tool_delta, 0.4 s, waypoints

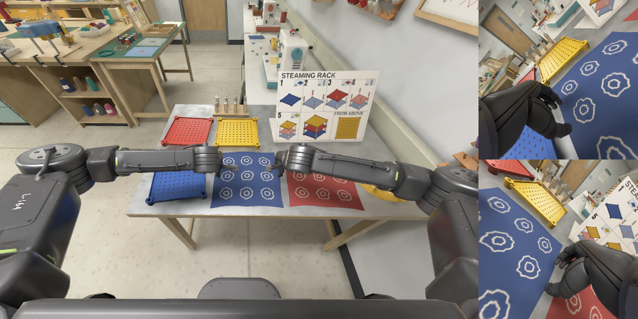R 149 516 379, 0 100 0, 0 0 100, 37, tips 13 15 104, 18 64 106, 3 64 105, -10 64 102, -23 66 92. L -77 516 379, 0 100 0, 0 0 -100, 37, tips 13 -15 104, 18 -64 105, 3 -64 105, -10 -65 102, -23 -66 92. Base. Head 0 50. Camera 564, 0 77 64, 100 0 0

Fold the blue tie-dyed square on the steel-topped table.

R502500500500500500501t500500500i500501500m500499499r500500500l500500500 L499501500500500500501t500500500i500500500m500500500r500500500l500500500 B500500500
